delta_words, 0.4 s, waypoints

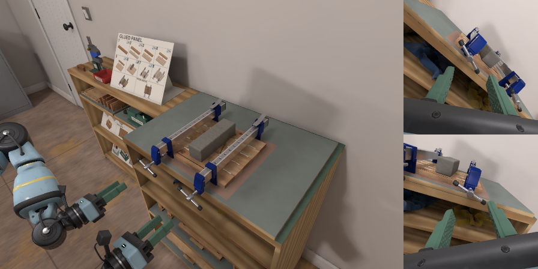R -141 569 359, 67 0 75, 64 -51 -57, 53. L -295 569 490, 68 0 74, 63 -52 -58, 53. Base. Camera 612, -4 61 79, 100 6 0

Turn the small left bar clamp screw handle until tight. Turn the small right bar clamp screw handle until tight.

done
